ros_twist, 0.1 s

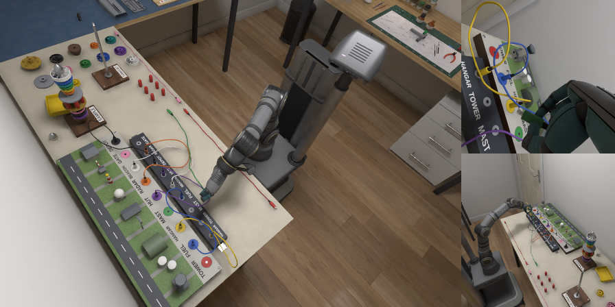R 533 138 133, 28 -25 -93, 91 37 18, 2, tips 15 28 90, 15 48 91, 5 38 53. Base. Camera 805 411 987, -43 -33 -84, -75 65 13

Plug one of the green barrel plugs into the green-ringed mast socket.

twist: {linear: {x: 0.121, y: -0.083, z: 0.024}, angular: {x: -0.62, y: -0.21, z: 0.19}}
gripper: {position: 0.000}
thumb: {thumb_x: 0.006, thumb_y: 0.009, thumb_z: -0.004}
index: {index_x: 0.000, index_y: 0.000, index_z: 0.000}
middle: {middle_x: 0.000, middle_y: 0.000, middle_z: 0.000}
cmd_vel: {linear: {x: 0.000, y: 0.000}, angular: {z: 0.00}}
